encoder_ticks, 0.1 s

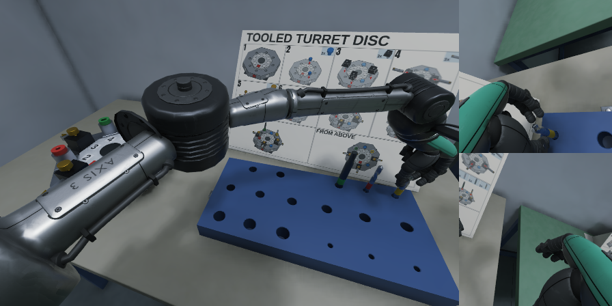R joints 108 87 -49 119 84 -112 48, 373 -401 306, 0 1 -100, 90 -43 0, 96, tips 15 -12 123, 21 106 124, 4 106 125, -13 107 122, -28 104 102. L joints 103 -11 -95 56 92 -51 8, 530 -249 60, 0 1 -100, -50 87 0, 26, tips 15 -27 124, 24 -68 125, 7 -68 125, -10 -40 66, -22 -39 59. Torso joints 223. Base. Head 17 32. Camera 152 26 389, 72 25 -64, 29 -96 -4
3277,3043,1490,3397,3000,775,2597,96,15,-12,123,21,106,124,4,106,125,-13,107,122,-28,104,102,3223,1926,965,2690,3093,1467,2143,26,15,-27,124,24,-68,125,7,-68,125,-10,-40,66,-22,-39,59,223,0,0,2048,2243,2410

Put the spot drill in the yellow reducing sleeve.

3277,3043,1490,3396,3000,774,2597,96,15,-12,123,21,106,124,4,106,125,-13,107,122,-28,104,102,3165,1927,988,2690,3023,1471,2148,23,15,-28,124,24,-67,125,7,-67,125,-10,-40,66,-22,-39,59,222,0,0,2048,2243,2410
